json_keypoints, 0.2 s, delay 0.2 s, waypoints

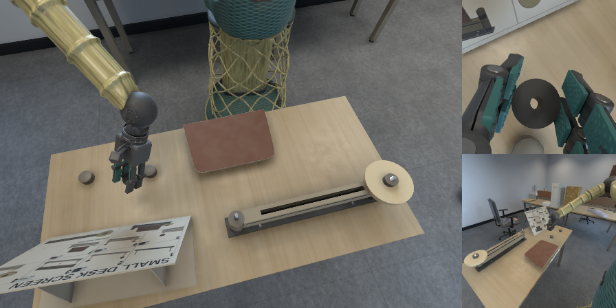R 763 -445 848, 44 -38 -81, -66 -75 1, 42. Base. Camera 1043 -153 1507, -46 2 -89, 7 100 -1
{"arm": {"points": [710.6, -399.3, 945.8, 783.2, -421.8, 847.9, 742.3, -468.8, 848.2]}, "base": [0.0, 0.0, 0.000]}

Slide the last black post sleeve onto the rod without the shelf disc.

{"arm": {"points": [738.1, -340.5, 965.6, 811.2, -355.5, 868.1, 783.8, -399.5, 868.1]}, "base": [0.5, 0.0, 0.000]}
